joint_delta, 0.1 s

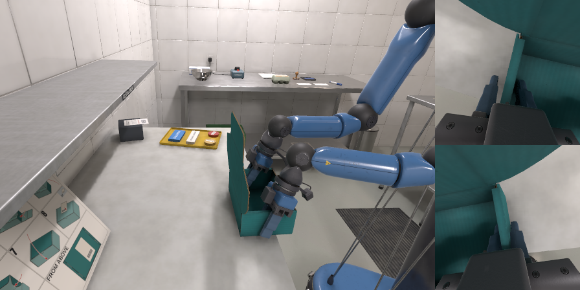R joints -10 16 79 -4 -71 10, 616 -136 887, 41 0 -91, 1 -100 0, 13. L joints -21 20 70 -19 -73 26, 612 87 877, 39 18 -90, 7 -98 -16, 32. Torso joints 777. Base. Camera 808 614 1387, -10 -90 -43, -99 10 3

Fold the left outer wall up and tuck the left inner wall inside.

R498502486502513504487 L493506483481505518506 B500500500
